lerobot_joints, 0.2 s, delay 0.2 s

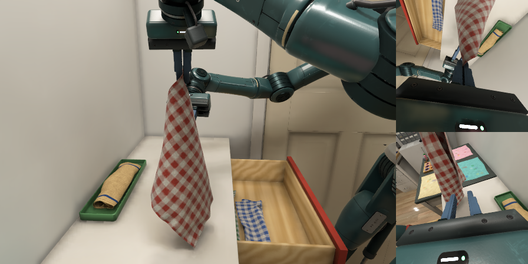R joints 55 11 -43 60 94 -64 -62, 596 44 1003, 10 89 -45, 99 -11 0, 26. L joints 80 33 -52 73 94 -95 140, 571 146 1146, 9 -52 -85, 98 18 0, 2. Torso joints 446. Base. Camera 481 665 1208, 11 -94 -32, -99 -11 0
{"right_j1.pos": 55.4, "right_j2.pos": 11.4, "right_j3.pos": -43.4, "right_j4.pos": 60.4, "right_j5.pos": 94.4, "right_j6.pos": -64.0, "right_j7.pos": -62.5, "right_grip.pos": 24, "left_j1.pos": 79.9, "left_j2.pos": 32.8, "left_j3.pos": -51.7, "left_j4.pos": 73.4, "left_j5.pos": 93.7, "left_j6.pos": -94.8, "left_j7.pos": 139.7, "left_grip.pos": 2, "t1.pos": 446.1, "forward.pos": 0.0, "left.pos": 0.0, "turn_left.pos": 0.0}

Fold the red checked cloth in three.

{"right_j1.pos": 54.2, "right_j2.pos": 6.8, "right_j3.pos": -40.9, "right_j4.pos": 53.3, "right_j5.pos": 97.9, "right_j6.pos": -63.5, "right_j7.pos": -70.6, "right_grip.pos": 24, "left_j1.pos": 80.0, "left_j2.pos": 32.8, "left_j3.pos": -51.7, "left_j4.pos": 73.5, "left_j5.pos": 93.7, "left_j6.pos": -94.8, "left_j7.pos": 139.8, "left_grip.pos": 0, "t1.pos": 446.1, "forward.pos": 0.1, "left.pos": 0.0, "turn_left.pos": 0.0}
